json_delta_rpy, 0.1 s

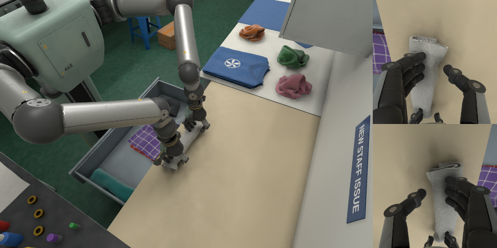R 584 -72 827, 8 2 -100, -100 1 -8, 34, tips 0 -26 145, 23 27 147, 0 26 146, -23 27 146. L 589 112 827, 7 -2 -100, 100 0 7, 34, tips 0 26 145, 23 -25 147, 0 -26 147, -23 -28 147. Base. Camera 832 -359 1592, -32 49 -81, 87 49 -4

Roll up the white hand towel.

{"right": {"position": {"x": 0.5, "y": 0.1, "z": 2.7}, "grip": 0.28, "index": {"index_x": 0.0, "index_y": -1.3, "index_z": 0.0}, "ring": {"ring_x": 0.0, "ring_y": -0.8, "ring_z": 0.9}}, "left": {"position": {"x": -0.5, "y": -0.1, "z": 3.3}, "rotation": {"roll": -0.1, "pitch": 0.1, "yaw": -0.1}, "grip": 0.28}}
